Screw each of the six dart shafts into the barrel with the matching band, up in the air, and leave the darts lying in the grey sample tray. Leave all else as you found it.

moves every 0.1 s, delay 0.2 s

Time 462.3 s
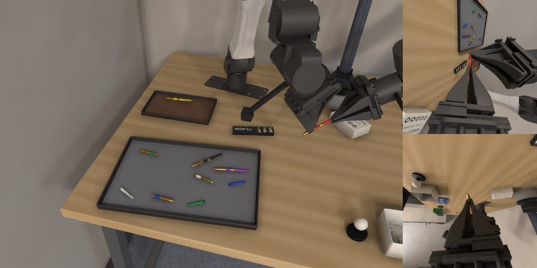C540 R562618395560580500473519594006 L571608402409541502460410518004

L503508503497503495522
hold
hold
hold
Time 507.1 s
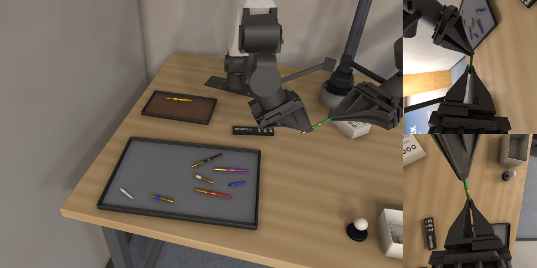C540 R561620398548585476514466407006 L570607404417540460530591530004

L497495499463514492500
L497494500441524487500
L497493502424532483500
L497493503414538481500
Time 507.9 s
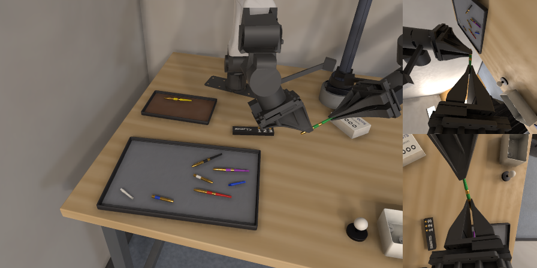C540 R561620398548584476514466407006 L570607404412529462543581461004

L498497506400550483500
L499501506400551483500
L499505507400552483500
L500506507401552484500
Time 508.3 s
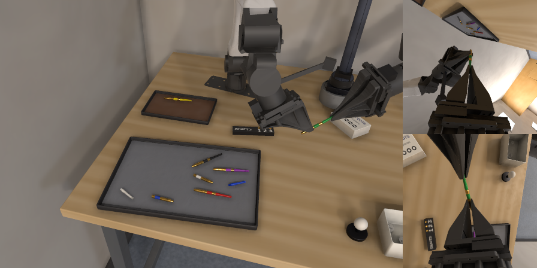C540 R562619398549584477514466407006 L571607404405521477527520406004

L500507507401551485500
L500507506402550486500
L501508506402549486500
L501507504402546486500
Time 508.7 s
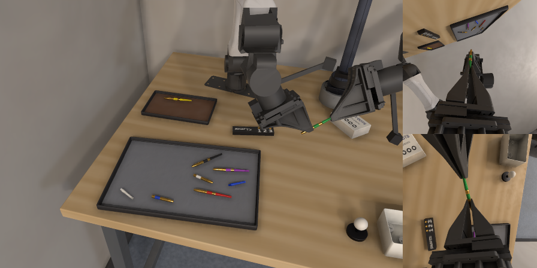C540 R562620398548584477514466407006 L571608404403525497489445417004

L502507503405543486500
L502506501423534487500
L502506500444524490500
hold
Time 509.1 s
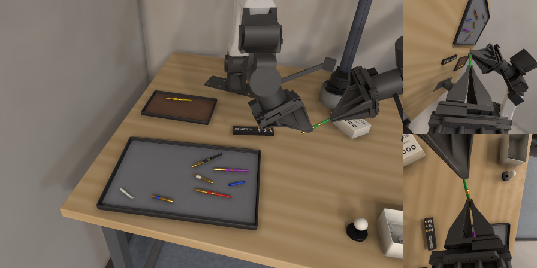C540 R561620398548584477514466407006 L571608404407536506463408487004

hold
L502505501
hold
L501504502500501497512
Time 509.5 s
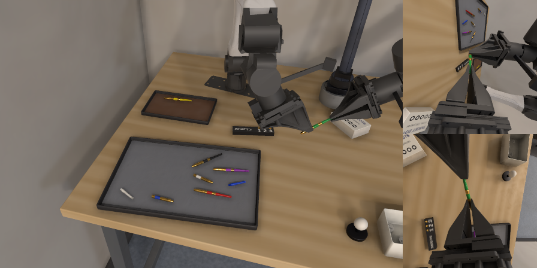C540 R562620398548585477514467407006 L571608404410543504460412525004

L499502504518495501500
L497498506538488505500
L496495507557480508500
L495493507571474511500
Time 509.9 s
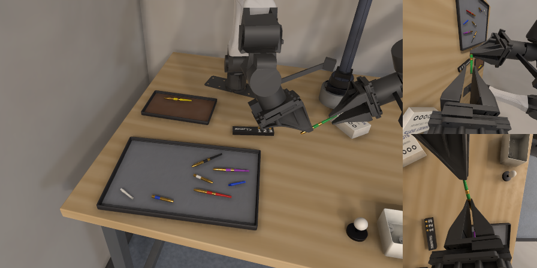C540 R562620398548585477514467407006 L571609404410544504459413527016

L496492506580469512500
L496491506585466513500
L496491506587463514500
L496491504589461515500
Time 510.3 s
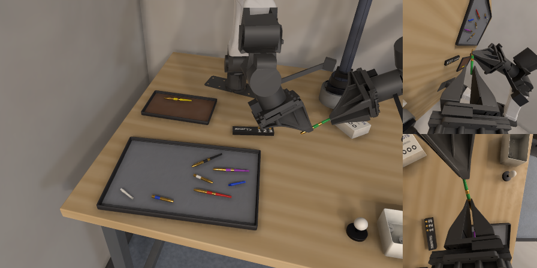C540 R562620398548585477514467407006 L571609404407537505463409481016

L496490502589459516500
L496490501590458517500
L496491500590457518500
L497493499590456518500
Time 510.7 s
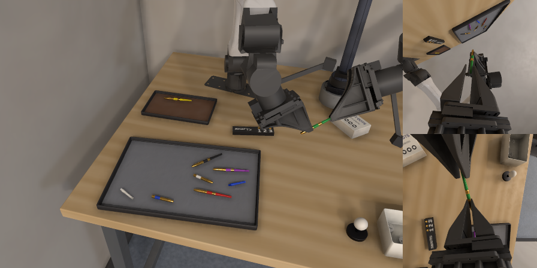C540 R562620398548585477514467407006 L571608405403525497490449415016

L498496498590455518500
L499499496590454518500
L499500495589454519500
L499501494588454520500
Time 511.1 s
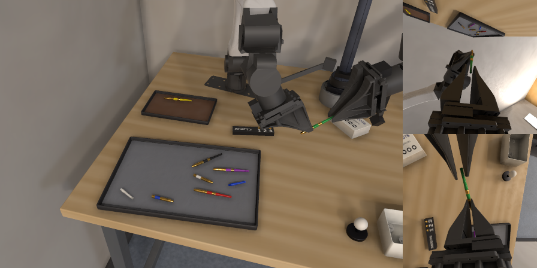C540 R562620398548585477514467407006 L571608405405522480524518405016

L500503494587456520500
L501504493587457520500
L502505493586458521500
L503506495583461520500
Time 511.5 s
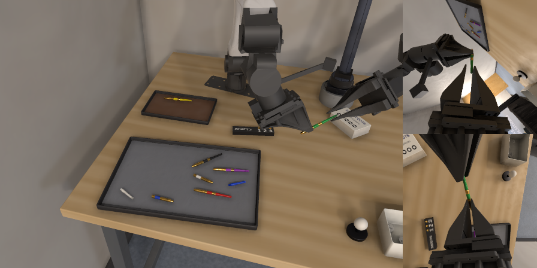C540 R562620398548585477514467407006 L570607405411527464542576451016

L503506497568469515500
L502506499550479510484
hold
L500501500515494504500
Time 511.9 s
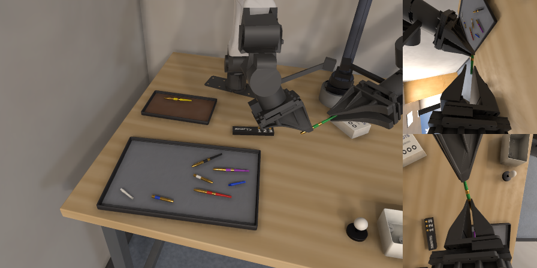C540 R562620398548585477514467407006 L570607404416537460532593519011

L499498499489504498500
L498495499463514493500
L497494500441524487500
L497493502424532484500
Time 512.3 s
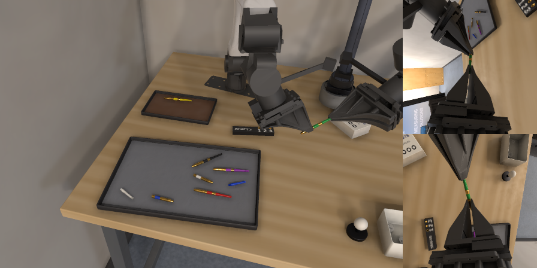C540 R562620398548584477514466407006 L570607404418541461528589535004

L497493503414538481500
L497494504408541481500
L497494504405544481500
L498494504402546482500
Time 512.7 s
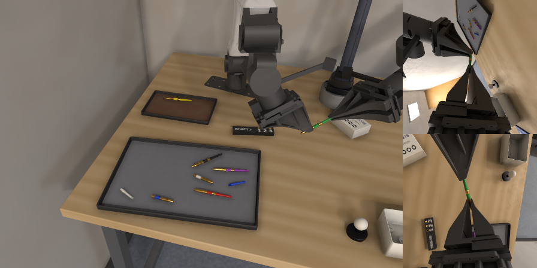C540 R562620398548584477514466407006 L570607404414532461542588479004

L498495505401548482500
L498497505400550483500
L499501506400551483500
L500504507400552483500
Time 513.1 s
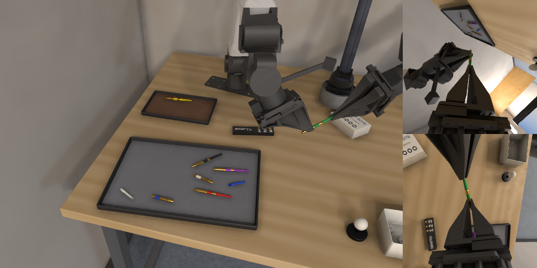C540 R562619398549584477514466407006 L570607404407523471537548420004

L501506507401552484500
L500507507401551485500
L501507507402550486500
L501507506402548486500
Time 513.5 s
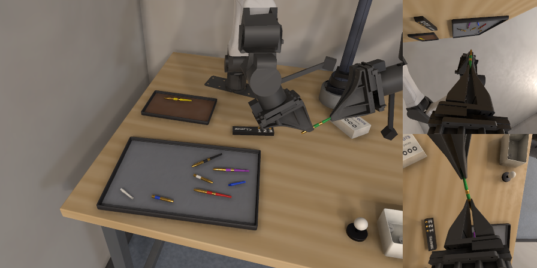C540 R562619398549584477514466407006 L571607405403522490503471404004

L501507504402546486500
L502507502406543486500
L503507501423533488500
L503506500444523490500
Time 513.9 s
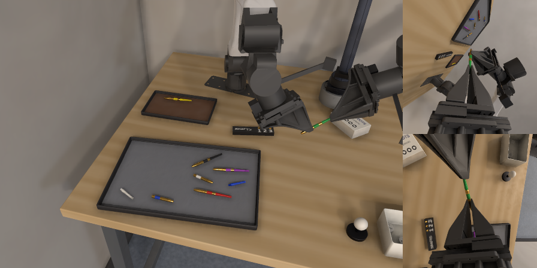C540 R562620398548584477514466407006 L571608404406533505467411467004

hold
hold
L500502502508498500512
L498498504533489504500
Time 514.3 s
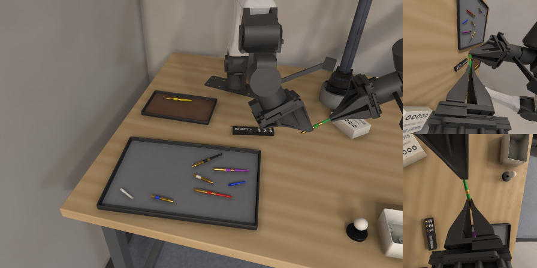C540 R562620398548584477514466407006 L571608404409542505460411522004

L498497504555480507500
L497495505571473510500
L496492505579469513500
L496491505584465514500
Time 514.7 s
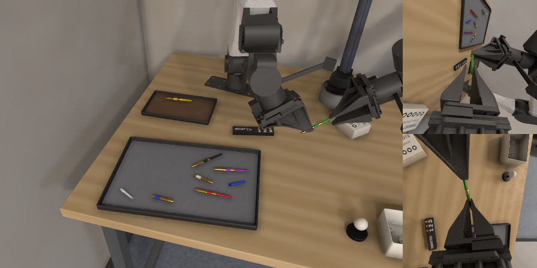C540 R562620398548584477514466407006 L571609404409541505459409505016

L496490505587463515500
L496490504589461516500
L496490503590460517500
L496489502590458518500
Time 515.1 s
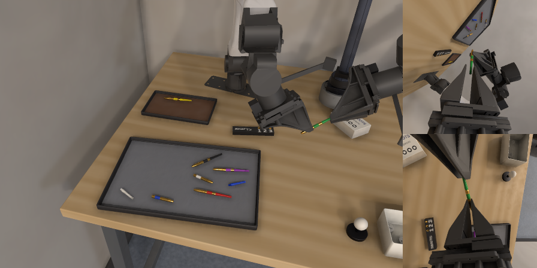C540 R562620398548584477514466407006 L571609404405530502475424440016

L496491501590457518500
L497493499590456519500
L498496498590455519500
L499498497589454519500
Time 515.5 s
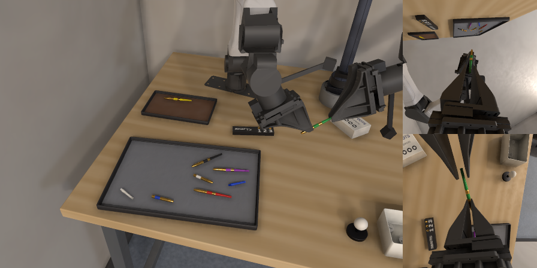C540 R562620398548584477514466407006 L571608405403523490504473404016

L499498496588454520500
L500500495588455521500
L501502495587456521500
L501503494586457522500
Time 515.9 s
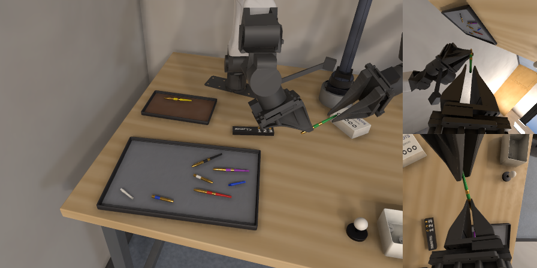C540 R562620398548584477514466407006 L570607405408523470538551423016

L502504495586459522500
L502504496583461521500
L502505498568470516500
L502505500550479511484
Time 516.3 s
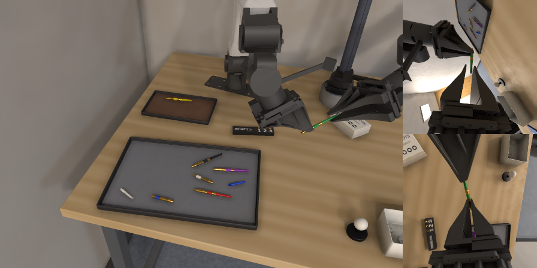C540 R562620398548584477514466407006 L570607404414532460540591487016

hold
L501502501515494503500
L499497500489504498500
L497494500463514492500
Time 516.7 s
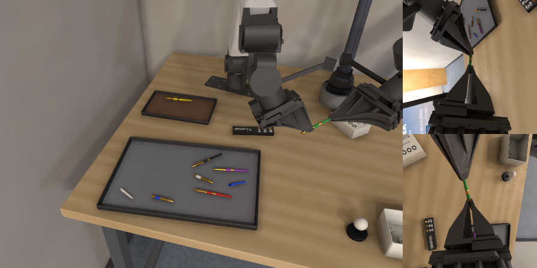C540 R562620398548584477514466407006 L570607404418541460528589535004

L497493501441524487500
L496493503424533483500
L497493504414538481500
L497493504408542480500
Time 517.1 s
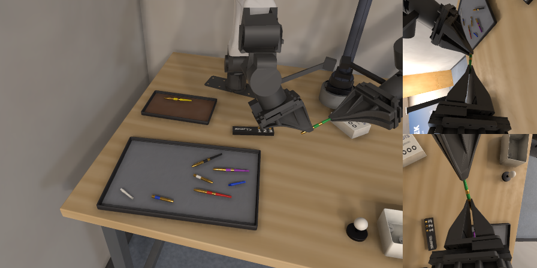C540 R562620398548584477514466407006 L570607403417538459534593515003

L497494505404545480500
L498494505402547480500
L498496506400548481500
L499498506400550482500
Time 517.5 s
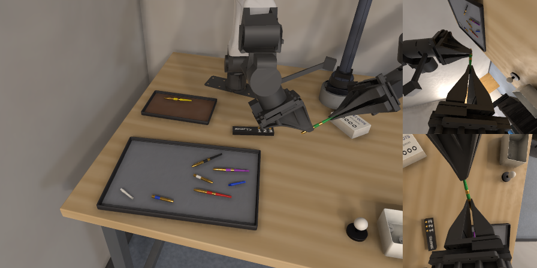C540 R562619398549584477514466407006 L570607404411527463543576452003

L500502506400551482500
L501506506400552482500
L501507506400551483500
L501508505401550484500
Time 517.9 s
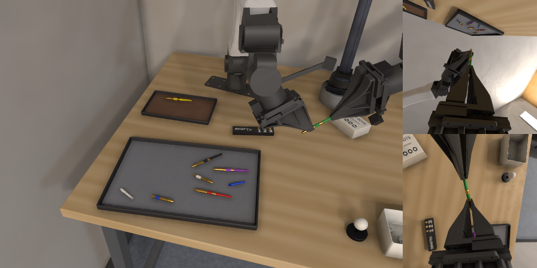C540 R562619398549584477514466407006 L570607405404520483518501402003

L501508505401549485500
L501508504402547485500
L502508502402545485500
L502508500405541485500
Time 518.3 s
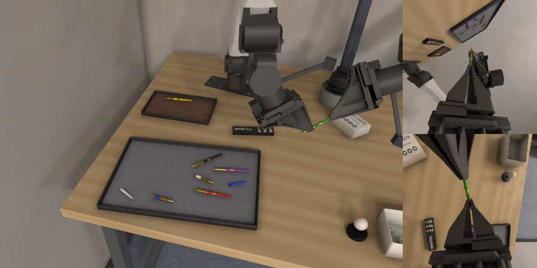C540 R562619398549584477514466407006 L570607405403525499484437424003

L502507498422532487500
L503506497443522490500
hold
L502505498
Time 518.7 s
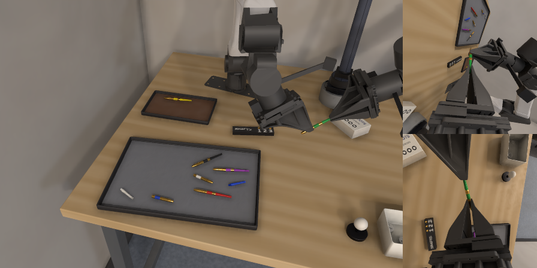C540 R562619398548584477514466407006 L571608404408539506461408504003

hold
hold
L499501501516494501512
L498498503537487505500
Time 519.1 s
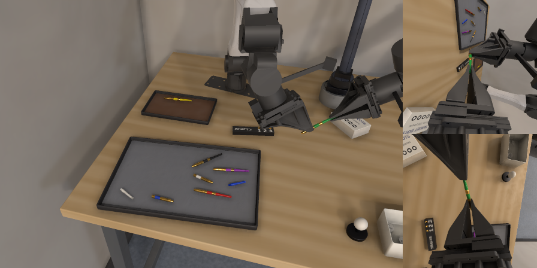C540 R562619398548584477514466407006 L571608404410543505460413527003

L497496504557479508500
L496494505572473510500
L495491505580468513500
L495491505585465514500
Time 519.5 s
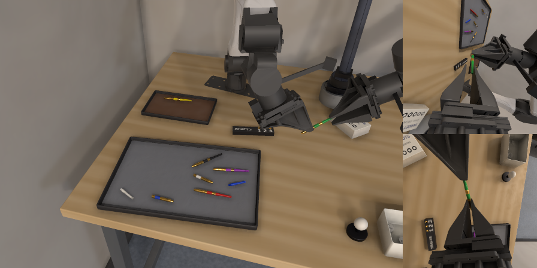C540 R562619398548584477514466407006 L571609404409541505459409505015

L495490505588463515500
L496490504589461515500
L496490503590460516500
L496490502590458517500
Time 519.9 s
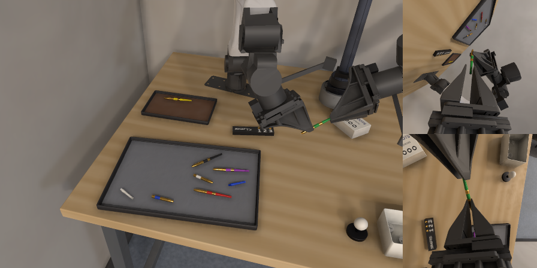C540 R562619398548584477514466407006 L571609404405530502475424440015

L496491501590457518500
L496492499590455519500
L497494498590454519500
L498497497589454520500
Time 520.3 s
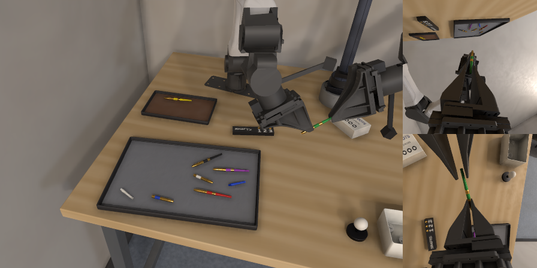C540 R562619398548584477514466407006 L571608405403523488508482402015

L498498496588454521500
L499500495587455521500
L500502495587456521500
L501504495586458521500
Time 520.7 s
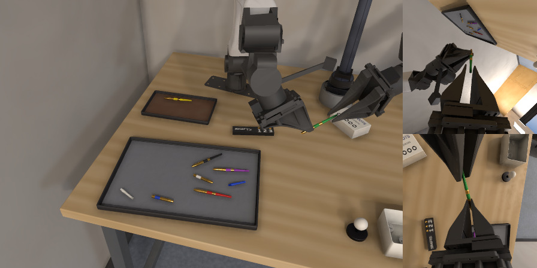C540 R562619398548584477514466407006 L570607405407523470538551423015

L502505495586459521500
L502506495583462520500
L502506497568470516500
L502505499550479511485
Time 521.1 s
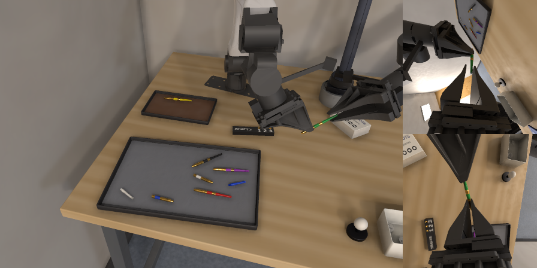C540 R562619398548584477514466407006 L570607404414532460540591487015

L501504500
L501503500516494503500
L499497500489504498500
L497494499463514493500
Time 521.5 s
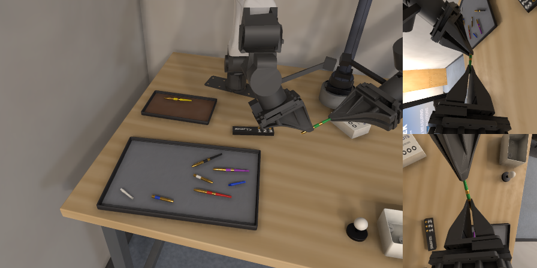C540 R562619398548584476514466407006 L570607404418541460528590535004

L496494501441524487500
L496493503425532483500
L496493504414538481500
L497493504409541480500
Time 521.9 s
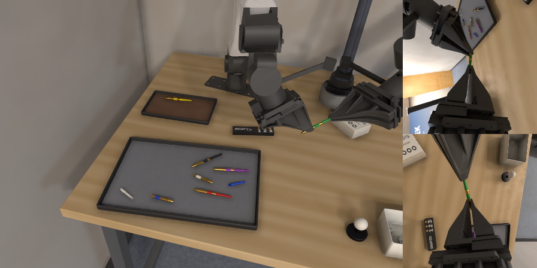C540 R562619398548584476514466407006 L570607404417537459535593515004

L497494505405544480500
L497494505402547481500
L497495506400548481500
L498497506399550482500
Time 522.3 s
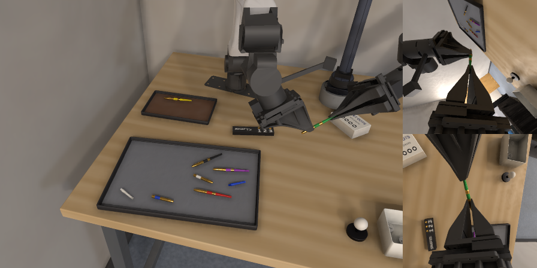C540 R562619398549584477514466407006 L570607404411527463543576452004

L499501506400551482500
L500505507400552482500
L500506506401551483500
L500507506401551484500
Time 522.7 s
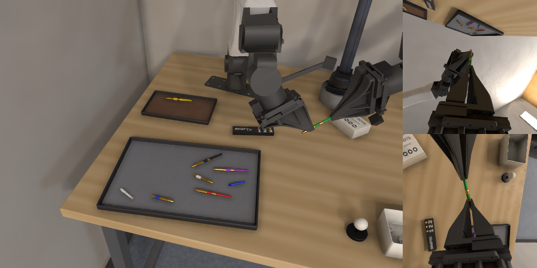C540 R562619398549584477514466407006 L570607405404521482518500402004

L501507505401549485500
L501507505401548486500
L502507503401546485500
L502507501404543485500
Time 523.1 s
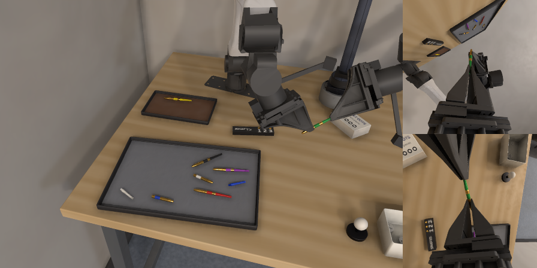C540 R562619398549584477514466407006 L570608405404527500481431430003

L502506499421533487500
L502505499
L502505499463515492500
hold
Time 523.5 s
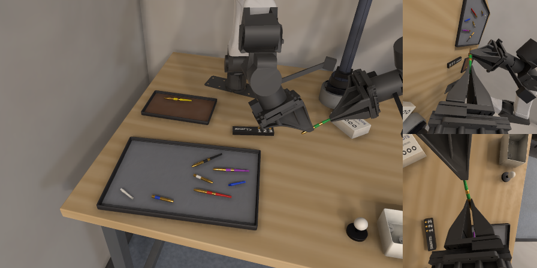C540 R562619398549584476514466407006 L571608404408539506461408503003

hold
L500501502510497500513
L498497504531490504500
L497496504550482507500
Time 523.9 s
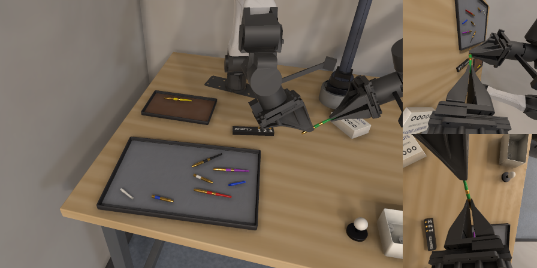C540 R562619398549584476514466407006 L571608404410543505460412526003

L497494505564476509500
L495491505571472512500
L496490504575469512500
L495490504577467513500
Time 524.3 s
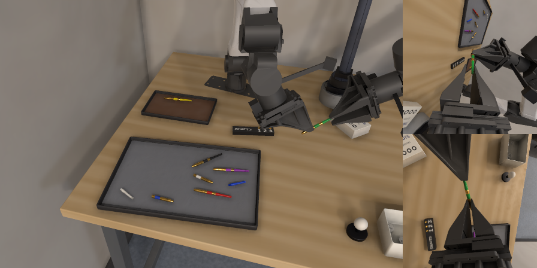C540 R562619398549584476514466407006 L571609404409541506459409501016

L496489504579466514500
L496489503579464515500
L495488502577464515500
L496490501563470513500
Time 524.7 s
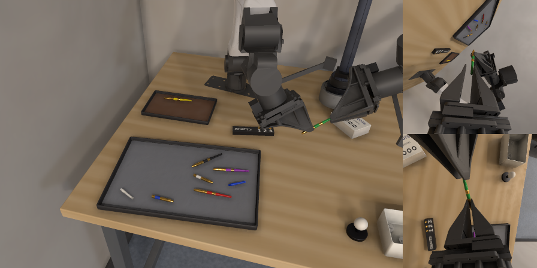C540 R562619398549584476514466407006 L571609405405530502477428435016

L497493501545478509484
L498495501
L499497501514493503500
L499501504493505498500
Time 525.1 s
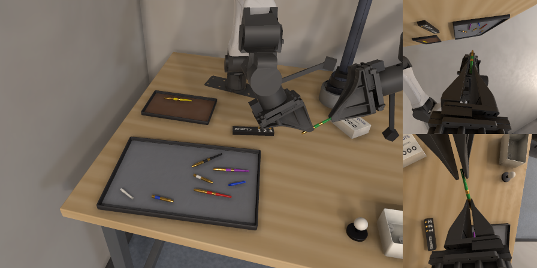C540 R562619398548584477514466407006 L571608405403523490502470405005

L500503505472517494500
L500504506453526492500
L500505506439533490500
L500505505430537489500
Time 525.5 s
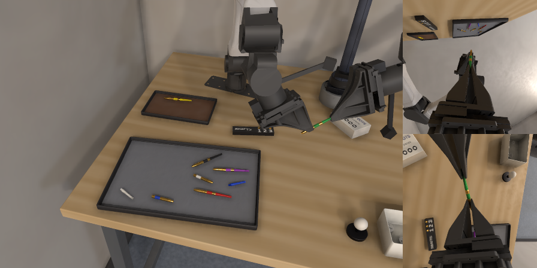C540 R562620398548584477514466407006 L571608405403523490502470405004

L500506505426538489500
L500506505423539489500
L501506504422538489500
L501506502421536488500
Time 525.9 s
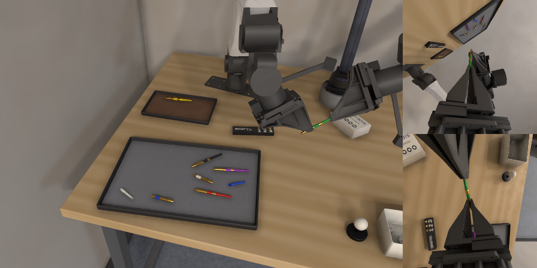C540 R562620398548585477514466407006 L571608405404528501478428434003

L502506500422533488500
L502506499436527489500
L502505499
hold
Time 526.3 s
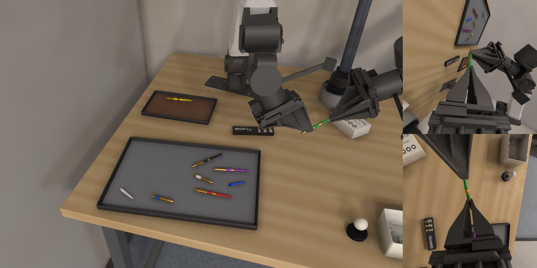C540 R561620398548585476514466407006 L571608404408538506462408494004

L502505499482507495500
hold
hold
L502504500496501497523
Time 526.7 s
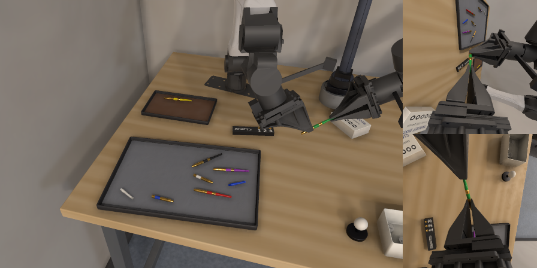C540 R562620398548585476514466407006 L571609404410543505459412525003

hold
hold
hold
R499498501 L501502499
